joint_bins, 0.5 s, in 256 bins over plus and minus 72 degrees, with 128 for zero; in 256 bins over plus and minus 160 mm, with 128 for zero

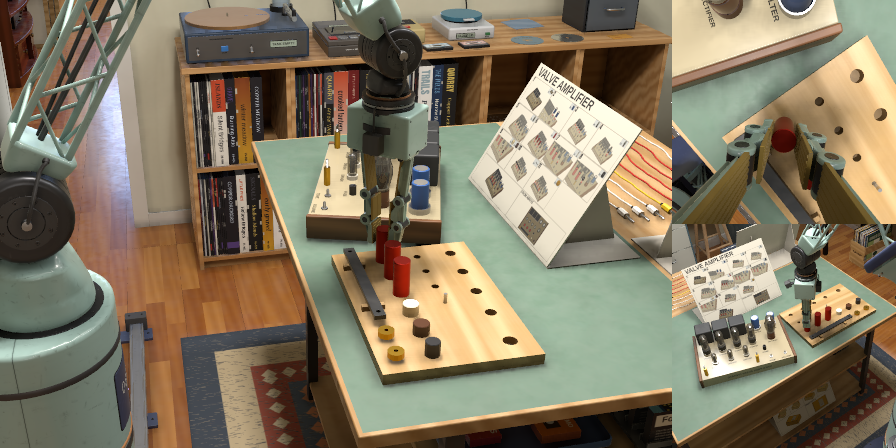R joints -9 26 123 0 30 -37, 626 94 81, 0 0 -100, 72 -69 0, 28. Torso joints 32. Camera 233 -1270 809, 19 87 -45, 98 -22 0

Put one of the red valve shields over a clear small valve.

126 118 121 128 144 130 0 128
